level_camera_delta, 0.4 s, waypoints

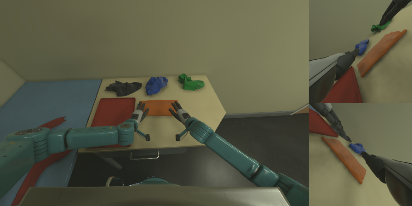R 137 579 333, -5 97 26, -20 -26 94, 30, tips 56 104 74, 27 144 97, 4 153 102. L -83 581 330, 2 96 26, -10 26 -96, 30, tips 55 -104 74, 27 -143 97, 4 -153 102. Base. Head 0 52. Camera 1429, 0 78 62, 100 0 0

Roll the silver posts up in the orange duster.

R468542597515500503501t501500500i500499501m500500500 L534543592515500497500t500499500i500500500m500501501 B500500500 E500500
